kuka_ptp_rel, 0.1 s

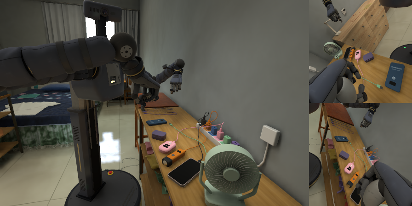R joints 85 82 -71 120 117 -72 -35, 400 -270 274, 0 0 -100, 29 96 0, 0, tips 21 44 80, 17 48 125, 7 44 74, -10 40 66, -21 35 61. L joints 34 55 -14 115 101 -99 -42, 406 257 217, -3 1 -100, -3 100 1, 6, tips 18 -32 106, 18 -62 108, 7 -44 74, -10 -41 66, -21 -39 59. Torso joints 679. Base. Camera 593 -754 442, -29 92 -28, 95 30 3

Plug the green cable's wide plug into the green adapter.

R: PTP_REL {A1 0.07, A2 -0.08, A3 0.04, A4 -0.07, A5 0.03, A6 -0.10, A7 0.06}
L: PTP_REL {A1 0.29, A2 -1.59, A3 -2.31, A4 -1.93, A5 -0.63, A6 -1.20, A7 -4.11}
L: GRIP(5.9)
